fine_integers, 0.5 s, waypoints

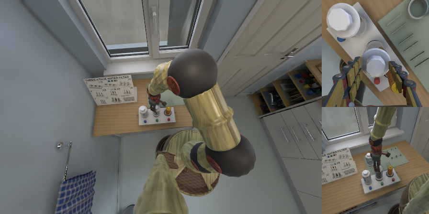R 342 313 220, 0 0 -100, 95 -30 0, 57. Camera 30 208 1065, 35 7 -93, 20 -98 0
34169,31270,22005,25317,18576,-25,5734

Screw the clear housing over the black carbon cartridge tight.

34194,31356,21980,10749,29507,-85,1739
